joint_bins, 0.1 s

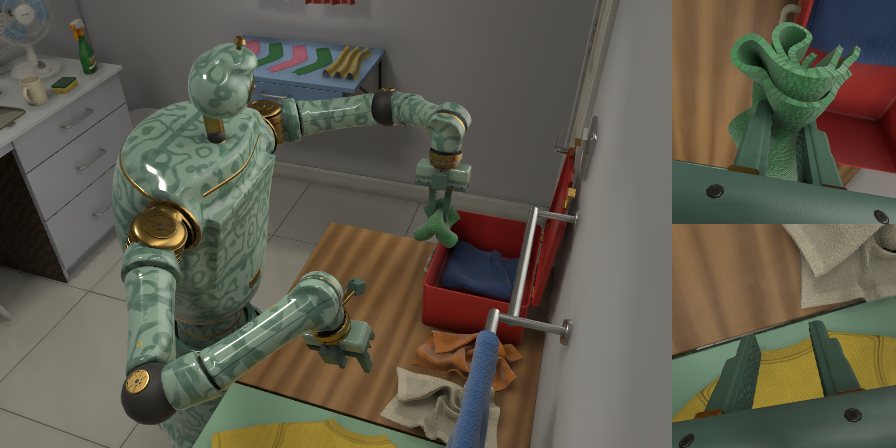R joints 80 63 -52 115 -128 109 -75, 511 -275 151, 21 25 -95, 98 -6 20, 39. L joints 105 33 -74 86 -122 118 104, 574 133 206, 1 -23 -97, 100 -2 1, 19. Torso joints 213. Base. Camera 752 -948 1026, -29 74 -61, 94 34 -4

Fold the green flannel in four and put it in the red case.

128 128 128 128 128 128 128 91 124 141 131 147 130 128 134 23 128 128 128 128
